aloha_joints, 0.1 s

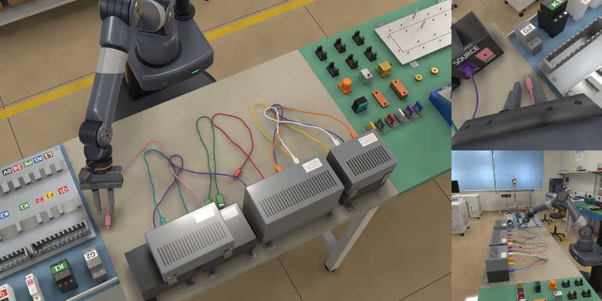R joints 39 44 70 22 29 -32, 599 -391 59, 59 -25 -77, -39 -92 0, 25. Torso joints 356. Base. Camera 1267 -398 1503, -42 24 -88, 46 89 2
[0.689, 0.767, 1.220, 0.381, 0.506, -0.556, 0.22, 0.356, 0.000, 0.000, 0.000]

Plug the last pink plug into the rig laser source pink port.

[0.687, 0.781, 1.215, 0.386, 0.498, -0.560, 0.22, 0.355, 0.000, 0.000, 0.000]
